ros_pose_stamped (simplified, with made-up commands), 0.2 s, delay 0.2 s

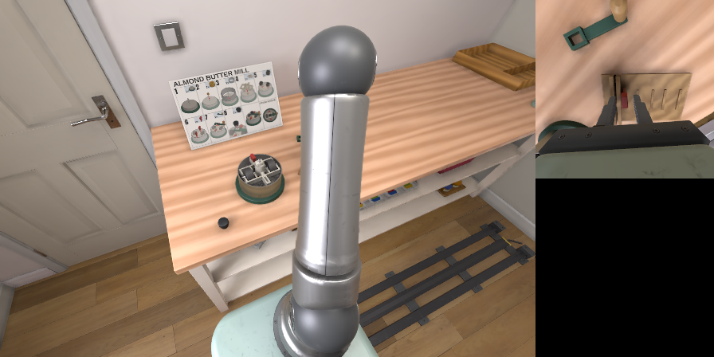R 477 -279 55, 0 0 -100, -63 -77 0, 30. Camera 3 120 628, 58 -25 -77, -40 -92 0
pose: {position: {x: 0.4772, y: -0.2789, z: 0.0548}, orientation: {x: -0.942, y: 0.335, z: -0.001, w: 0.002}}
gripper: {position: 0.0305}

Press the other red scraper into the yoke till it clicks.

pose: {position: {x: 0.4770, y: -0.2788, z: 0.0507}, orientation: {x: -0.942, y: 0.336, z: -0.001, w: 0.002}}
